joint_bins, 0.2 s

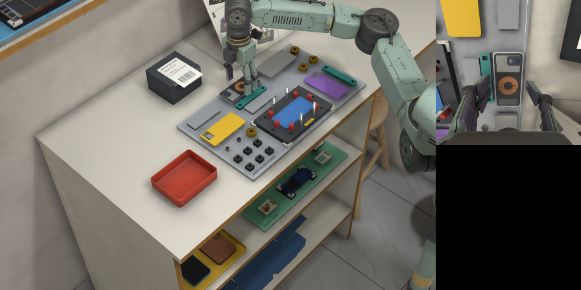R joints 40 100 -83 82 99 -98 -46, 802 13 899, 0 0 -100, 100 -1 0, 70. Torso joints 604. Base. Camera -127 984 2080, 50 -46 -73, -72 -69 -5

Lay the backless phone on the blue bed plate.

128 126 127 130 126 130 129 149 128 128 128 128
